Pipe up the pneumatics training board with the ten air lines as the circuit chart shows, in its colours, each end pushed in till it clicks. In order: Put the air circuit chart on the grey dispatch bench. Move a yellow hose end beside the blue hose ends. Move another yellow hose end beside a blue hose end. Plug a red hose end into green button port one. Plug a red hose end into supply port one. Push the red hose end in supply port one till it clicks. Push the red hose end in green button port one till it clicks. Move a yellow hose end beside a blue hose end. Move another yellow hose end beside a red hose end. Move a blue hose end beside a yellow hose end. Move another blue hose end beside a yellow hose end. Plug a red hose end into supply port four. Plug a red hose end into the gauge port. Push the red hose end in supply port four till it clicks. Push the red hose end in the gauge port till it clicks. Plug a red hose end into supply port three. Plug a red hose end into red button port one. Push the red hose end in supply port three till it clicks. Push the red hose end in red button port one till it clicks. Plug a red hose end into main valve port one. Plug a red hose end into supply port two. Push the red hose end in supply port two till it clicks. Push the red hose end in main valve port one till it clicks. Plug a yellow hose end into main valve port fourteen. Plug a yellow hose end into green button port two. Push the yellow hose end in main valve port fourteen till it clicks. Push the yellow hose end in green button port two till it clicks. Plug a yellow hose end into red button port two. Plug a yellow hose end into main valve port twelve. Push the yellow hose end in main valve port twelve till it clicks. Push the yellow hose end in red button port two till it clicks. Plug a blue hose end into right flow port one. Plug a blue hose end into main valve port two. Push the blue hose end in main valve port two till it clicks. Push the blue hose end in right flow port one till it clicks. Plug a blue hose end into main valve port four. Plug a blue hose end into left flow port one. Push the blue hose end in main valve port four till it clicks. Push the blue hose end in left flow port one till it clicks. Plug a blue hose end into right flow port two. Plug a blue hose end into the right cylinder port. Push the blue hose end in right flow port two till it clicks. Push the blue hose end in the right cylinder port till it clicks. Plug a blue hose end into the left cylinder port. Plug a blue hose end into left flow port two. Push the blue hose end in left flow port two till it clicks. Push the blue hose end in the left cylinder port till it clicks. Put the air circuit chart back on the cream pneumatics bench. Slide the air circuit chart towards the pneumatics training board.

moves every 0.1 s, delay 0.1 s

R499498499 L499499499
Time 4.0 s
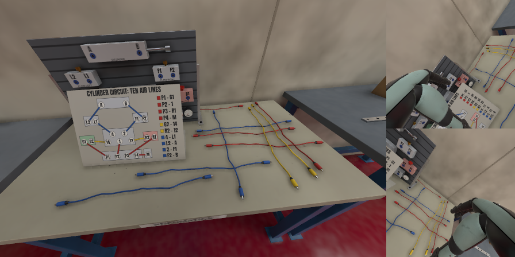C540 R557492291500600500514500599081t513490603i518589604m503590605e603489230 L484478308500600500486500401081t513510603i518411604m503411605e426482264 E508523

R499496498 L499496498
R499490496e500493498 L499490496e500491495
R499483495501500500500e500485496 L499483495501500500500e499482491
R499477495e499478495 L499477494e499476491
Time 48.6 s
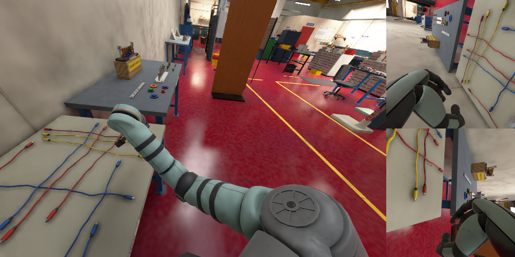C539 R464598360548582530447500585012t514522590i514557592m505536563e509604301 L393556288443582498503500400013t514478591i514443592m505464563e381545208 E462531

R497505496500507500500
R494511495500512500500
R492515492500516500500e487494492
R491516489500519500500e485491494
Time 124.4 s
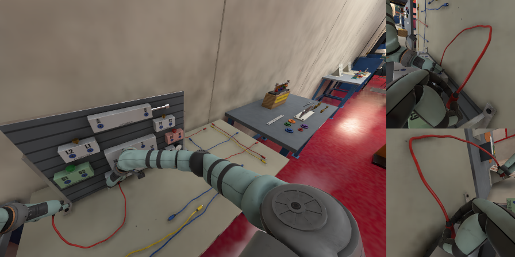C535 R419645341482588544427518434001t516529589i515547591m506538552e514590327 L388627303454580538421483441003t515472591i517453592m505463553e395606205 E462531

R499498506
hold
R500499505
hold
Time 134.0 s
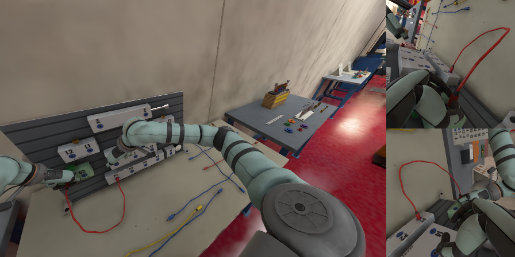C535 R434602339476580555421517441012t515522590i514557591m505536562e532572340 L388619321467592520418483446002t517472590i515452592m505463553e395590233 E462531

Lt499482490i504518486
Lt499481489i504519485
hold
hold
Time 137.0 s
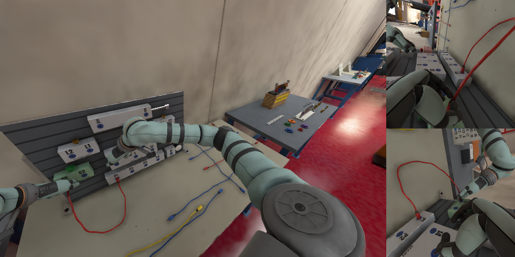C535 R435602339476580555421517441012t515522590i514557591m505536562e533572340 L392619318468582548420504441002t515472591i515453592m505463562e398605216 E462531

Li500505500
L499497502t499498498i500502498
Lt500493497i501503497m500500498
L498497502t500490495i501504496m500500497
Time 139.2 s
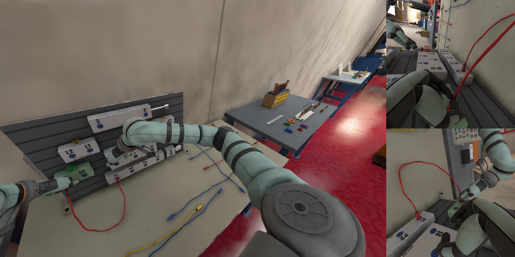C535 R434602339476580555421517441012t515522590i514557591m505536562e532572340 L390619319468582548420504441002t517472590i516454590m506463556e397604219 E462531

Lt497506501i498489502m500500505
Lt496505501i499494501m500500504
L501497499t495504501
L502494497t498501500
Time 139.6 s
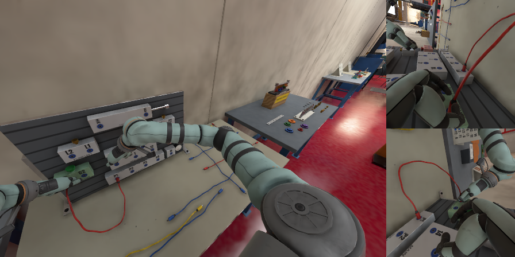C535 R435602339476580555421517441012t515522590i514557591m505536562e533572340 L391618319468582548420504441012t514478591i514444592m506463562e397604218 E462531

L503489495t500499500
L504485494t501499500
L504486494e499498500
L504488495
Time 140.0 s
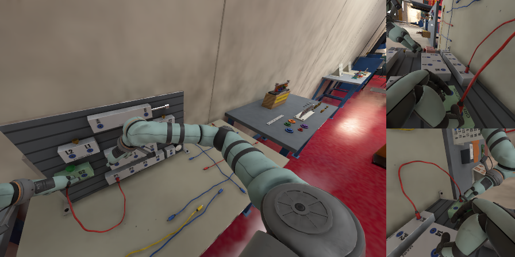C535 R435602339476580555421517441012t515522590i514557591m505536562e533572340 L392613317468582548420504440012t514477591i515444592m506463562e396603217 E462531

hold
L501497499
hold
hold
L505496494500497500500t501501500i500499500
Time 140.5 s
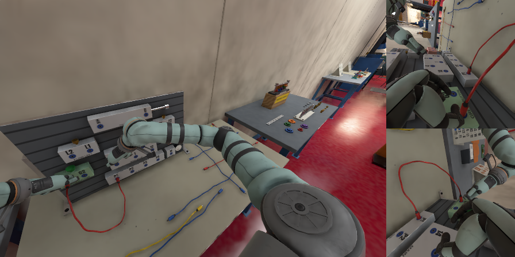C535 R435602339476580555421517441012t515522590i514557591m505536562e533572340 L393612317468582548420504441012t514477591i515444592m506463562e396602217 E462531

L510493489499494501500
L517489483499491501500t500501500
L524486479499488501500
L531485482499485501500e503505497
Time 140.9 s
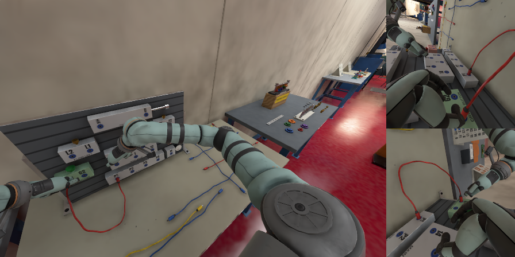C535 R435602339476580555421517441012t515522590i514557591m505536562e533572340 L398609311462582543427502432013t515478591i514443592m506463562e395604212 E462531

L537487490499484501500e508506510
L539490499498485501500e512504522
L537491506498487500500
L530493507500491500500
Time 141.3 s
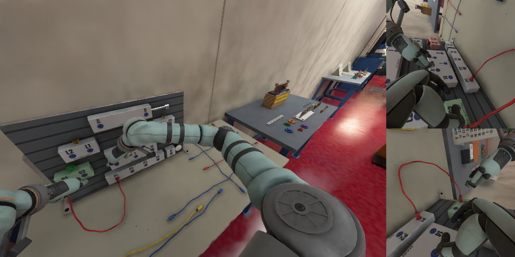C535 R435602339476580555421517441012t515522590i514557591m505536562e533572340 L413604308452582532444500417013t514478591i514443592m506463562e400606220 E462531

L519496504500494500500
L509497501
L503498499
hold
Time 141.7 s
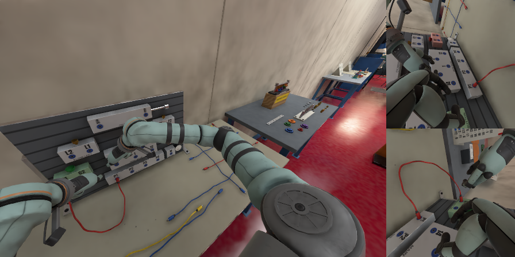C535 R435602339476580555421517441012t515522590i514557591m505536562e533572340 L419603309450582528451500413013t514478591i514443592m506463562e402606223 E462531

hold
hold
hold
R500501499 L500501499
R500508499e499506502 L500508499e490501500
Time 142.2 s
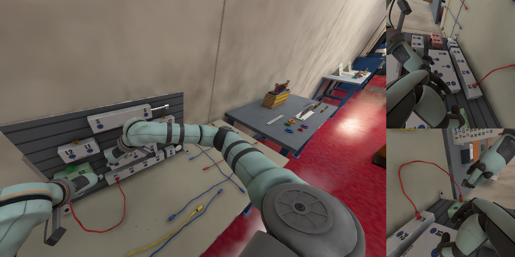C535 R435602339476580555421517441012t515522590i514557591m505536562e533572340 L420604309450582528451500413013t514478591i514443592m506463562e402606223 E462531

R500516499e499513506 L500516499e482505501
R500524500e498520507 L500523500e482511502
R500526500499500500500e498521506 L499526500499500500500e485513501
R500523500e498519506 L500523499e487513501
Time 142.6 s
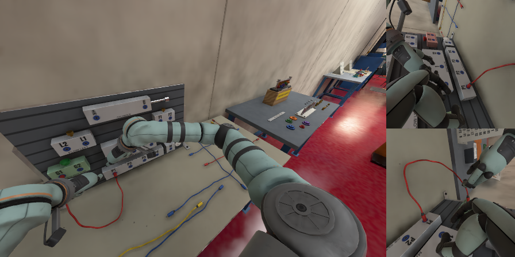C536 R437603335477581554421517441012t515522590i514557591m505536562e536570339 L422605306450582527451499413013t514478591i514443592m506463562e398601220 E462531

R501519499500500500500e498518506 L501519499e488513503
R502516498e497518507 L501517498e488513504
R501516498e497518507 L501516498e487512505
R500515498e497516508 L501514499e486510506
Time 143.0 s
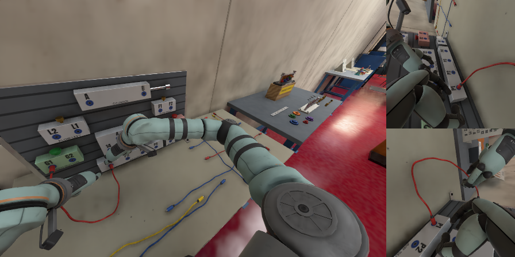C538 R440602332477581554421517441012t515522590i514557591m505536562e538567337 L425603303450582527451499413013t514478591i514443592m506463562e396596218 E462531

R500508499e497512508 L501509499501500500500e485506508
R501500499501500500500e499504505 L501501499e489497505
Re499499501
L501496498
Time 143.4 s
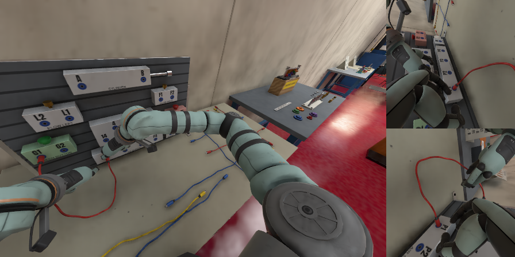C539 R443597328477580555421517441012t515522590i514557591m505536562e541564336 L428599299450582528450500413013t514478591i514443592m506463562e393590217 E462531

hold
R501500499
hold
B501496498
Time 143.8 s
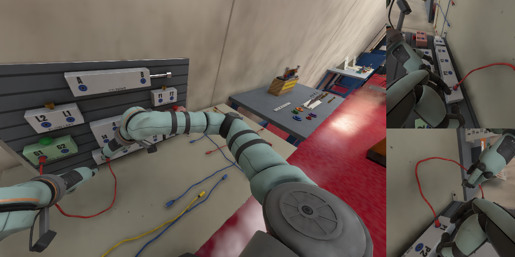C539 R443598329477580555421517441012t515522590i514557591m505536562e540564337 L428599299450582528451500413013t514478591i514443592m506463562e393590217 E462531

B503490496
B504483493
B506476490
B508469487
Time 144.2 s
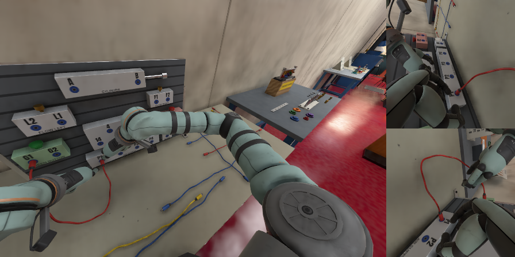C539 R444598329477580555421518441012t515522590i514557591m505536562e540564337 L428599300450582528450500413013t514478591i514443592m506463562e393590216 E462531

B509463484
B510457482
B511452480
B512447478
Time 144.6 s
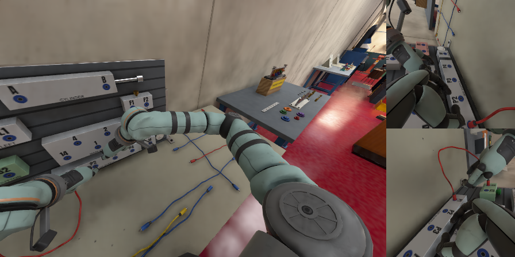C539 R443598329477580555421518441012t515522590i514557591m505536562e538564335 L428599300450582528450500413013t514478591i514443592m506463562e392590215 E462531

B513443476
B514440474
B515436472
B515433472
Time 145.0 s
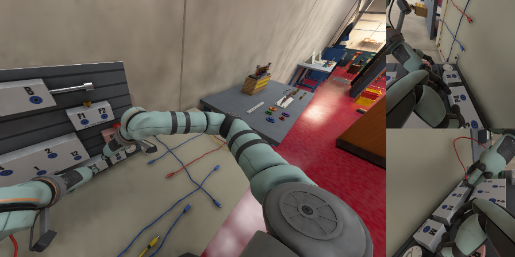C539 R443598329477580555421518441012t515522590i514557591m505536562e537564335 L428599299450582528450500413013t514478591i514443592m506463562e391590213 E462531

B515432472
B516431471
B516431470
B515431471
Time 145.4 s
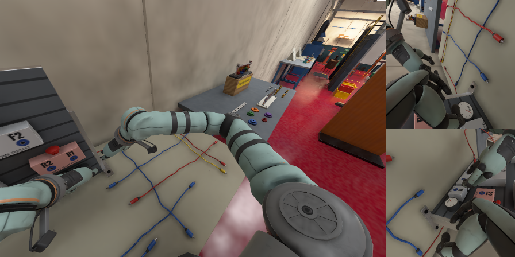C539 R443598328477580555421517441012t515522590i514557591m505536562e541564337 L428599299450582528450500413013t514478591i514443592m506463562e393590217 E462531

B515432472
B515434472
B515437473
B514440475
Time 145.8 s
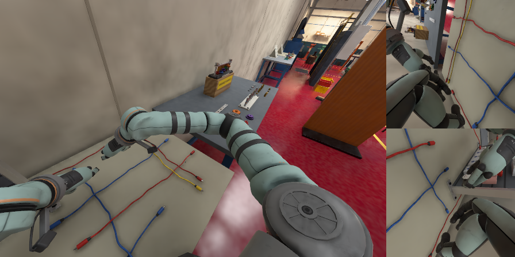C539 R443598328477580555421517441012t515522590i514557591m505536562e537564334 L428599299450582528450499413013t514478591i514443592m506463562e391590212 E462531

B513444476
B512448478
B511453480
B509459483
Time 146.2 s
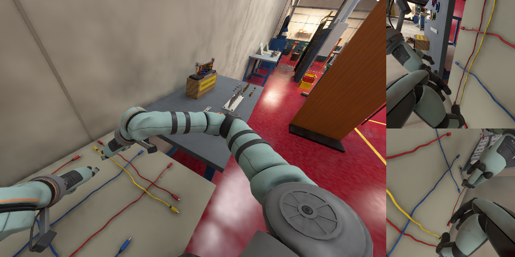C539 R443598328477580555421517441012t515522590i514557591m505536562e538564334 L428599299450582528451499413013t514478591i514443592m506463562e391590214 E462531

B508465485
B507471488
B506477490
B504484493
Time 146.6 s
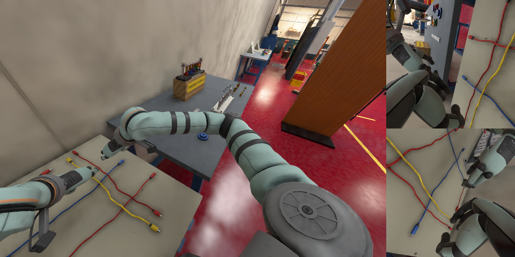C539 R443598328477580555421517441012t515522590i514557591m505536562e540564336 L428599299450582528451499413013t514478591i514443592m506463562e392590216 E462531

B502491496
hold
hold
hold
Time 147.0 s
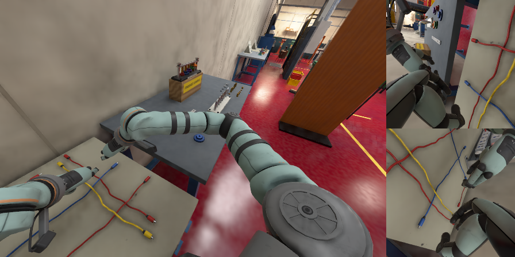C539 R443598328477580555421517441012t515522590i514557591m505536562e540564337 L428599299450582528451500413013t514478591i514443592m506463562e393590217 E462531

hold
hold
hold
hold
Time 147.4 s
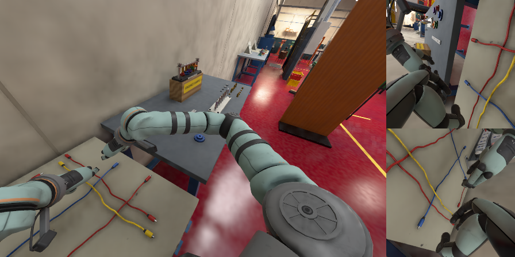C539 R443598328477580555421517441012t515522590i514557591m505536562e540564337 L428599299450582528451500413013t514478591i514443592m506463562e393590217 E462531

hold
L495500502
L488503507
L479506513
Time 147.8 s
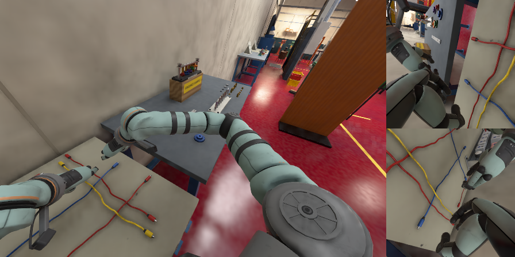C539 R443598328477580555421517441012t515522590i514557591m505536562e540564337 L425600301450582528451500413013t514478591i514443592m506463562e393590216 E462531

L471509518
L464511522
L460512524
L459512524
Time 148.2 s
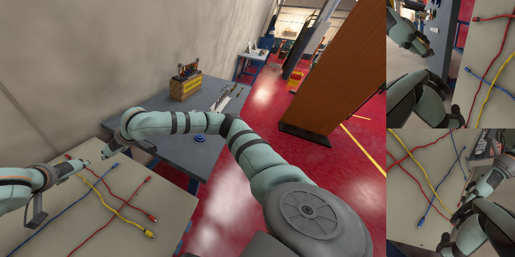C539 R443598328477580555421517441012t515522590i514557591m505536562e540564337 L412605310450582528451499413013t514478591i514443592m506463562e392590215 E462531

L459513525
L460513525
L460513524
L461515524
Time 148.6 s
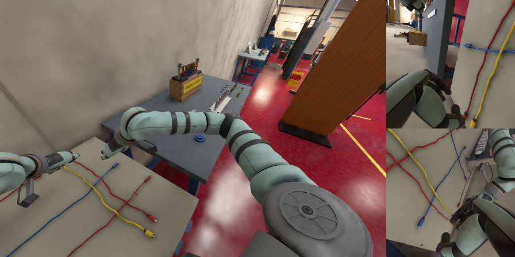C539 R443598328477580555421517441012t515522590i514557591m505536562e541564337 L392612322450582528450499413013t514478591i514443592m506463562e393587220 E462531

L462518523
L466519521
L472519518
L480515512
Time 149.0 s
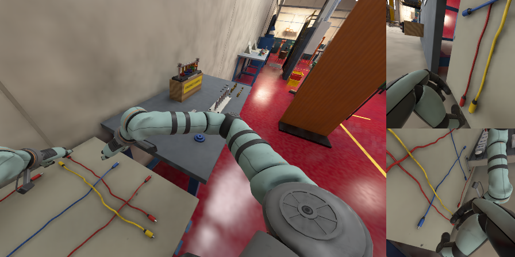C539 R443598328477580555421517441012t515522590i514557591m505536562e541564337 L377621332451582528450500413013t514478591i514443592m506463562e397585228 E462531

L488509507
L495503503
hold
hold
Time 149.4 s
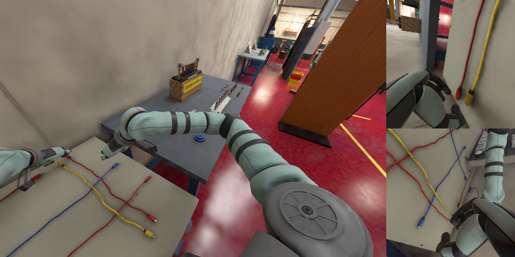C539 R443598328477580555421517441012t515522590i514557591m505536562e541564337 L373624334450582528450500413013t514478591i514443592m506463562e398585232 E462531

hold
L501503499
L501507499
L501511499501498500500
L501514499
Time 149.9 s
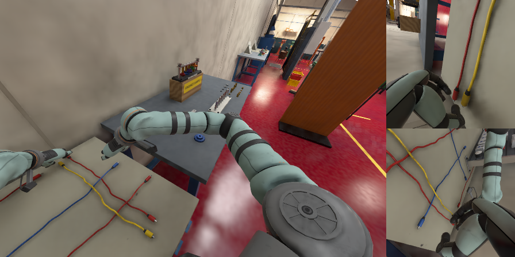C539 R443598328477580555421517441012t515522590i514557591m505536562e541564337 L373627334450582528451500413013t514478591i514443592m506463562e399585232 E462531

L500513498500499500500
L501510498
L501507499
L501504499
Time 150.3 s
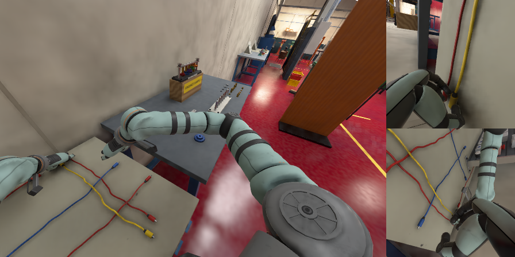C539 R443598328477580555421517441012t515522590i514557591m505536562e541564337 L373633334450582527452500412013t514478591i514443592m506463562e401588232 E462531

hold
hold
hold
L501500498t501495500i500505500
L501499498
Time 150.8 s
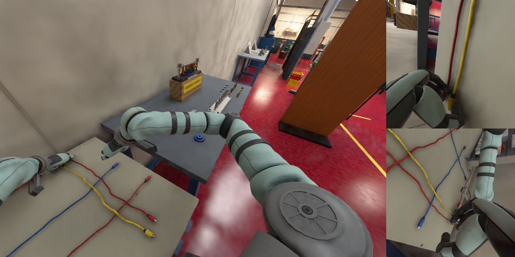C539 R443598329477580555421517441012t515522590i514557591m505536562e540564337 L373633335450582528452500412013t514478590i514443591m506463562e401588233 E462531

hold
L500499498i501505500
hold
Lt500499500i500505500
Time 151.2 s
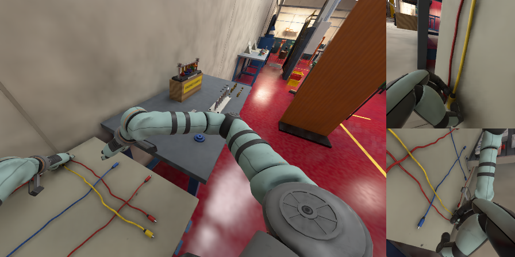C539 R443598328477580555421517441012t515522590i514557591m505536562e540564337 L373633334450582528452500412006t514473591i515448592m506463562e401588233 E462531

Lt500498500i500505500
Li501505500
Lt500500499i500502499
L499499498t500496498i501506497m500500499
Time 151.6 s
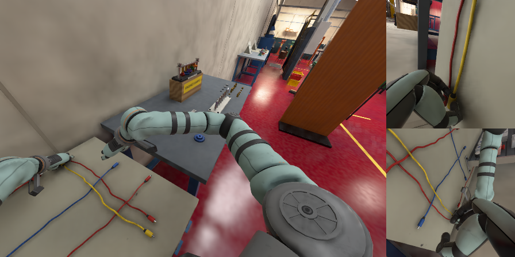C539 R443598328477580555421517441012t515522590i514557591m505536562e540564337 L373633334450582528452501412004t514473591i515450592m506463562e401588233 E462531

L499497498t501493496i502509495m500500497
R501499499500501500500 L500492498500499500500t501492497
R504498501500505500500 L502487497m500500497
R507498502500509501500 L503482495500498500500m500500497
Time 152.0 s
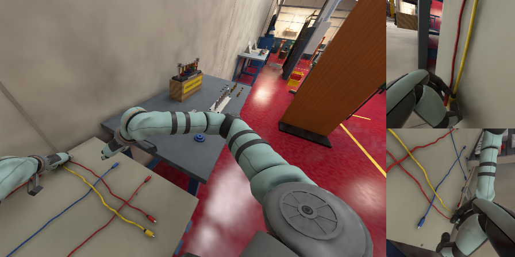C539 R444598328478580555420517442012t515522590i514557591m505536562e541564337 L373631334450582527453500412003t515473590i516451592m506463559e400587231 E462531

R511498504500514502500 L505480493500497500500
R514498506499519502500 L506480492500496500500m500500497
R516499507499523502500 L507480491500496500500
R518499508499525502500 L507481491500495500500
